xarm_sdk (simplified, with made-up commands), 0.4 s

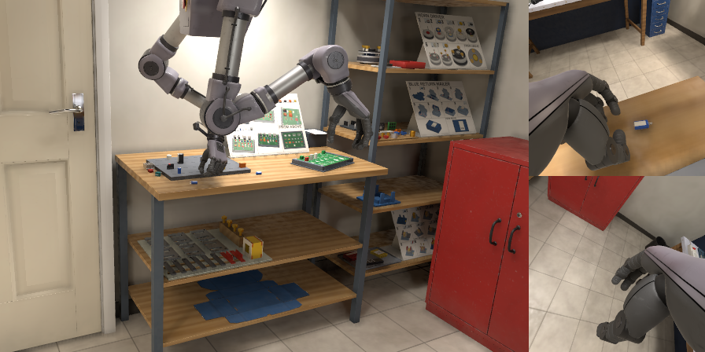R 313 -288 283, -21 -5 -98, 98 0 -21, 60, tips 15 9 125, 24 84 126, 5 84 125, -14 85 122, -36 84 110. L 24 276 30, -42 -3 -91, -28 96 10, 11, tips 16 -28 109, 22 -64 110, 5 -44 74, -11 -40 66, -27 -38 60. Base. Camera -269 -1559 564, 27 92 -27, 96 -26 6
right.set_servo_cartesian([313.1, -287.5, 283.3, -168.0, 3.0, 90.6])
right.set_gripper_position(531)
right.move_thumb(15.3, 9.2, 124.6)
right.move_index(23.9, 84.2, 125.7)
right.move_middle(5.0, 84.2, 125.3)
right.move_ring(-14.2, 84.8, 121.7)
right.move_little(-35.9, 84.4, 109.5)
left.set_servo_cartesian([24.1, 276.3, 29.9, 173.5, -24.4, -161.3])
left.set_gripper_position(96)
left.move_thumb(15.8, -28.1, 108.7)
left.move_index(22.5, -64.3, 109.6)
left.move_middle(5.0, -43.6, 74.4)
left.move_ring(-11.3, -40.0, 66.3)
left.move_little(-27.1, -37.7, 59.6)
base.move(0.0, 0.0, 0.0)

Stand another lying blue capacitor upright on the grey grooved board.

right.set_servo_cartesian([313.3, -286.8, 283.4, -168.0, 3.0, 90.6])
right.set_gripper_position(533)
right.move_thumb(15.4, 8.8, 124.5)
right.move_index(24.0, 84.4, 125.7)
right.move_middle(5.0, 83.7, 125.3)
right.move_ring(-14.6, 85.5, 121.7)
right.move_little(-35.8, 84.3, 109.7)
left.set_servo_cartesian([-5.3, 269.6, 3.5, 173.6, -24.3, -162.6])
left.set_gripper_position(98)
left.move_thumb(15.8, -28.0, 108.7)
left.move_index(22.4, -65.0, 109.5)
left.move_middle(5.0, -43.6, 74.9)
left.move_ring(-11.3, -40.0, 66.4)
left.move_little(-27.1, -37.7, 60.3)
base.move(0.2, 0.1, 0.0)
